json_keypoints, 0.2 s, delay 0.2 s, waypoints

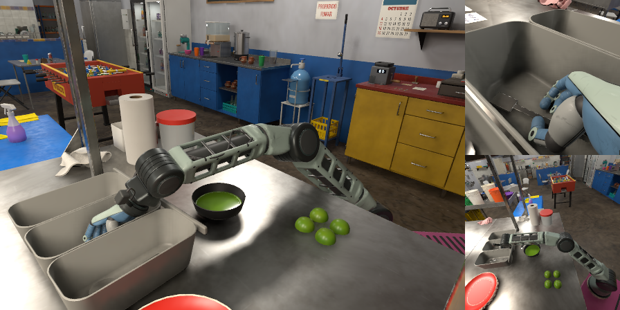R 1011 405 6, 9 54 -84, 93 -34 -11, 6, tips 15 25 91, 15 52 91, 6 37 61, -8 33 54, -18 33 49. Camera 711 880 462, 5 -91 -41, -100 -6 2
{"arm": {"points": [999.5, 340.0, 106.1, 998.7, 409.3, 7.3, 1023.1, 400.5, 4.4], "thumb": [14.6, 25.5, 90.6], "index": [15.5, 51.8, 91.3], "middle": [5.6, 36.7, 61.1], "ring": [-7.9, 33.5, 53.8], "little": [-17.7, 32.9, 48.6]}}

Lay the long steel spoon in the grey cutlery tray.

{"arm": {"points": [997.9, 339.1, 105.8, 998.9, 409.0, 7.4, 1022.6, 400.2, 4.7], "thumb": [14.7, 26.4, 90.4], "index": [15.5, 52.0, 91.2], "middle": [5.7, 36.8, 61.4], "ring": [-7.9, 33.4, 55.5], "little": [-17.6, 32.9, 49.6]}}
